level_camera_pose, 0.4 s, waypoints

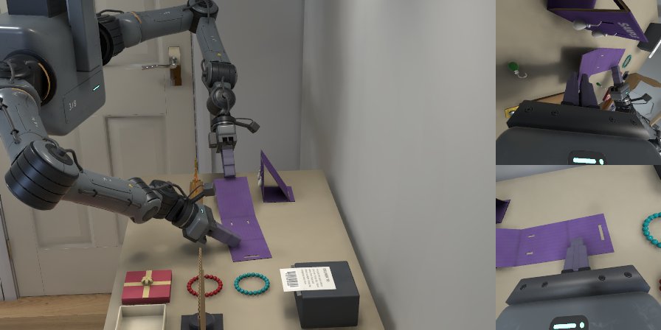R -40 778 1271, 79 60 15, 18 0 -98, 0. L -55 732 1538, 12 75 -65, 14 -66 -74, 8. Base. Camera 798, 0 42 91, 100 1 0
R490694568579560515518500402000 L486683635512575435514434426008 B500500500

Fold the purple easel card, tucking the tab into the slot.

R490696568578561515518500402000 L486682635511579440515439422009
